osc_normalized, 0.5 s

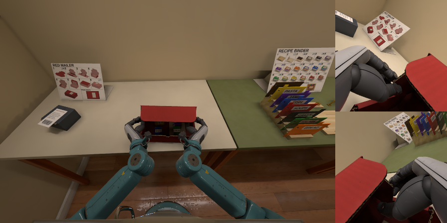R 483 -114 118, 92 28 -28, 29 -96 0, 25, tips 16 27 124, 21 68 126, 5 67 125. L 488 125 121, 91 -31 -26, -32 -95 0, 0, tips 16 -39 124, 22 -51 126, 4 -51 123. Base. Head 0 48. Camera 138 0 566, 67 0 -74, 0 -100 0

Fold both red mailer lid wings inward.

[-0.189, -0.095, 0.010, 0.001, 0.001, 0.041, 0.52, 0.000, 0.000, 0.000, -0.001, -0.014, -0.005, 0.000, 0.000, 0.000, 0.000, 0.000, 0.000, 0.000, 0.000, 0.000, 0.99, 0.000, 0.000, 0.000, 0.000, 0.000, 0.000, 0.000, 0.000, 0.000, 0.000, 0.000, 0.000, 0.000, 0.000]
